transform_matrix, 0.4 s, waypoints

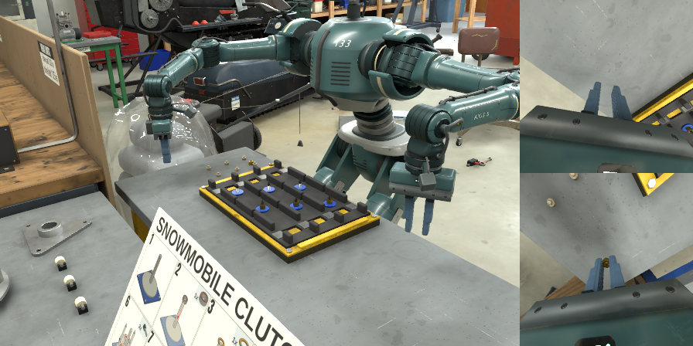R 577 -170 85, 1 0 -100, 42 91 1, 12. L 345 538 103, 1 0 -100, 51 -86 0, 21. Base. Camera 1019 1070 585, -48 -78 -40, -84 54 -5
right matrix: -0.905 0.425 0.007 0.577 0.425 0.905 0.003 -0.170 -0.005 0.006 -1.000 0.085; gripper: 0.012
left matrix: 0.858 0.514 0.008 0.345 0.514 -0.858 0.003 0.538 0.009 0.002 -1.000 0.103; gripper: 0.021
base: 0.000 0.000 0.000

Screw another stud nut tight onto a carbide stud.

right matrix: -0.999 -0.044 0.001 0.541 -0.044 0.999 0.012 -0.087 -0.001 0.012 -1.000 0.087; gripper: 0.000
left matrix: 0.858 0.514 0.009 0.345 0.514 -0.858 0.003 0.538 0.009 0.002 -1.000 0.103
